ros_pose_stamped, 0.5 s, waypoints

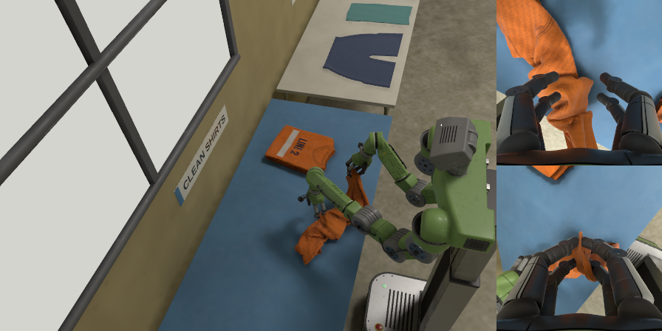R 408 -311 1042, 37 7 -92, -87 -32 -38, 0, tips 19 -6 147, 18 9 148, -18 8 148, -18 -7 147. L 549 -122 951, 0 1 -100, 59 -81 -1, 61, tips 18 38 147, 18 -39 146, -18 -38 146, -18 38 147. Base. Camera 280 1030 2710, 30 -58 -76, -94 -31 -13
right_pose: {position: {x: 0.4084, y: -0.3112, z: 1.0421}, orientation: {x: -0.802, y: 0.565, z: -0.137, w: 0.138}}
right_gripper: {position: 0.0000}
right_thumb: {thumb_x: 0.0193, thumb_y: -0.0065, thumb_z: 0.1473}
right_index: {index_x: 0.0184, index_y: 0.0092, index_z: 0.1477}
right_middle: {middle_x: -0.0184, middle_y: 0.0077, middle_z: 0.1477}
right_ring: {ring_x: -0.0184, ring_y: -0.0073, ring_z: 0.1475}
left_pose: {position: {x: 0.5490, y: -0.1223, z: 0.9508}, orientation: {x: -0.951, y: -0.310, z: -0.001, w: 0.005}}
left_gripper: {position: 0.0610}
left_thumb: {thumb_x: 0.0184, thumb_y: 0.0385, thumb_z: 0.1466}
left_index: {index_x: 0.0184, index_y: -0.0385, index_z: 0.1462}
left_middle: {middle_x: -0.0184, middle_y: -0.0383, middle_z: 0.1463}
left_ring: {ring_x: -0.0184, ring_y: 0.0383, ring_z: 0.1465}
base: {forward: 0.0000, left: 0.0000, turn_left: 0.000}

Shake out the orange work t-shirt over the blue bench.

right_pose: {position: {x: 0.4086, y: -0.3114, z: 1.0419}, orientation: {x: -0.802, y: 0.565, z: -0.136, w: 0.137}}
right_thumb: {thumb_x: 0.0183, thumb_y: 0.0292, thumb_z: 0.1214}
right_index: {index_x: 0.0184, index_y: -0.0399, index_z: 0.1077}
right_middle: {middle_x: -0.0184, middle_y: -0.0401, middle_z: 0.1070}
right_ring: {ring_x: -0.0184, ring_y: 0.0401, ring_z: 0.1070}
left_pose: {position: {x: 0.5474, y: -0.1771, z: 0.9206}, orientation: {x: -0.975, y: -0.220, z: 0.000, w: 0.001}}
left_gripper: {position: 0.0608}
left_thumb: {thumb_x: 0.0184, thumb_y: 0.0386, thumb_z: 0.1460}
left_index: {index_x: 0.0184, index_y: -0.0382, index_z: 0.1462}
left_middle: {middle_x: -0.0184, middle_y: -0.0388, middle_z: 0.1463}
left_ring: {ring_x: -0.0184, ring_y: 0.0380, ring_z: 0.1465}
base: {forward: -0.0001, left: 0.0000, turn_left: 0.000}
